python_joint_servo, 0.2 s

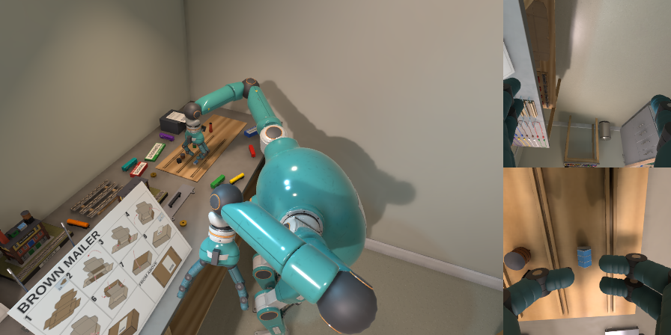R joints 108 105 -80 121 -77 82 67, 412 -368 45, 0 1 -100, -89 46 1, 22, tips 0 -20 129, 12 18 130, -12 19 130. L joints 57 129 3 138 -64 104 -145, 299 381 207, 12 47 -88, -96 27 1, 126, tips 0 75 145, 12 -74 147, -12 -74 147. Torso joints 388. Base. Camera 273 717 866, -9 -77 -63, -100 6 6
right.servo_j([1.879, 1.834, -1.399, 2.112, -1.337, 1.437, 1.171])
right.gripper.move(0.022)
right.move_thumb(0.000, -0.020, 0.129)
right.move_index(0.012, 0.018, 0.130)
right.move_middle(-0.012, 0.019, 0.130)
left.servo_j([0.995, 2.249, 0.051, 2.404, -1.110, 1.816, -2.525])
left.gripper.move(0.126)
left.move_thumb(0.000, 0.075, 0.145)
left.move_index(0.012, -0.074, 0.147)
left.move_middle(-0.012, -0.074, 0.147)
torso.move(0.388)
base.move(0.000, 0.000, 0.000)

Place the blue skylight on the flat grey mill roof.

right.servo_j([1.873, 1.828, -1.401, 2.109, -1.343, 1.430, 1.172])
right.move_index(0.012, 0.019, 0.130)
left.servo_j([0.994, 2.249, 0.052, 2.404, -1.110, 1.816, -2.525])
